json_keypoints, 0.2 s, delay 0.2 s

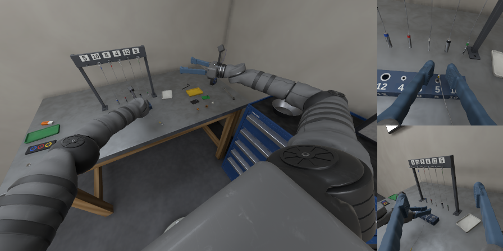R 663 -398 303, 82 57 0, 57 -82 0, 124. L 838 -130 66, 88 -15 -46, -17 -99 0, 23. Camera 87 -42 566, 58 -36 -73, -53 -85 0
{"right": {"points": [564.6, -467.0, 303.0, 621.8, -339.3, 303.4, 704.2, -457.3, 302.9]}, "left": {"points": [732.5, -112.0, 121.1, 834.1, -151.0, 66.2, 841.3, -108.6, 66.3]}}

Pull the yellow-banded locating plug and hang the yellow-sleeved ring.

{"right": {"points": [564.6, -467.1, 302.9, 621.7, -339.4, 303.4, 704.2, -457.4, 302.9]}, "left": {"points": [732.3, -112.2, 106.7, 834.1, -151.1, 52.1, 841.3, -108.7, 52.3]}}
